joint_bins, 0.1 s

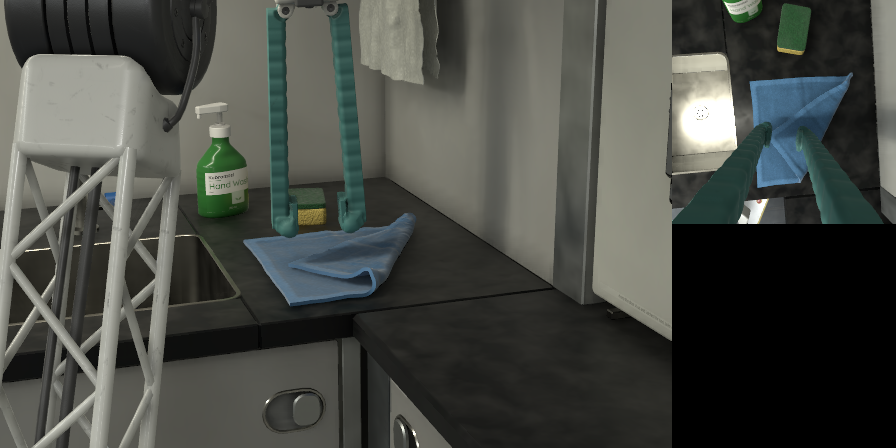R joints 5 17 66 -1 95 -20, 833 -79 1155, 4 -3 -100, 25 -97 4, 51. Torso joints 174. Camera -492 -319 1527, 95 16 -28, 16 -99 -2

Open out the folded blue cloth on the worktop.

129 127 130 131 129 128 69 128
